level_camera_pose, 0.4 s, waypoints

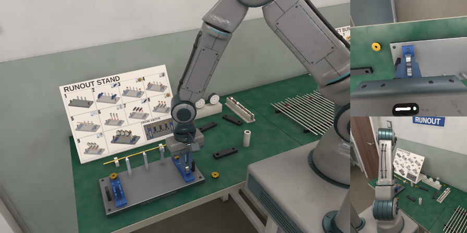R 1 600 619, 0 100 0, -92 0 -38, 11. Base. Camera 668, -3 55 84, 100 6 0
R500650405500600500408500462011 B500500500

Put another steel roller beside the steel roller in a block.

R500650405500600501407500462026
